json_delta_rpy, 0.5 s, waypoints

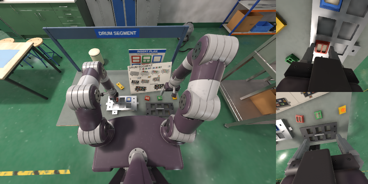R 353 -251 231, 0 0 -100, 0 -100 0, 94. L 395 214 49, 0 0 -100, -100 0 0, 50. Base. Camera 9 -2 884, 48 -1 -88, -2 -100 0

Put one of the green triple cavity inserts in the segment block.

{"right": {"position": {"x": 0.3, "y": -0.9, "z": 0.6}, "rotation": {"roll": -0.1, "pitch": -0.2, "yaw": 0.0}}, "left": {"position": {"x": 40.9, "y": 39.1, "z": 20.0}, "rotation": {"roll": 0.0, "pitch": -0.1, "yaw": 14.0}, "grip": 0.63}, "base": {"forward": -0.7, "left": -0.7, "turn_left": 0.0}}
